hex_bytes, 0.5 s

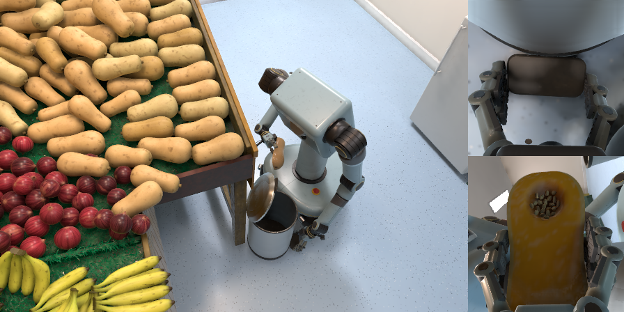R 221 1440 1150, 34 -17 -92, 30 95 -7, 88. L 330 1852 828, -45 89 3, 10 1 99, 88. Camera 1864, -1 79 62, 100 1 0

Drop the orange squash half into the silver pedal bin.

9EF7C8B9A7636624B451580F7FE7F58008008003FA
